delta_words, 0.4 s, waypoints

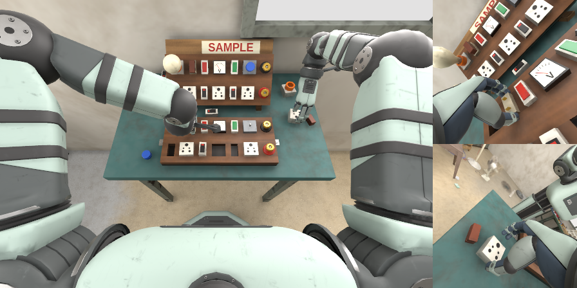R 288 522 393, 0 100 0, -21 0 -98, 60, tips 12 3 104, 20 76 105, 5 75 105, -8 33 55. L -78 528 338, 3 100 1, 11 1 -99, 37, tips 10 -14 104, 20 -63 105, 6 -65 105, -8 -36 47. Base. Head 0 63. Camera 571, 0 89 45, 100 0 0

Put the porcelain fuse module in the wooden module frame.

R down 2 away 1 tipaway 0 close 1t500502500i500498500m500499500r499500500 L left 2 down 10 near 2 tipnear 1 cw 1 tipleft 1 close 15t505468489i498517496m499517494r500500500 B500500500
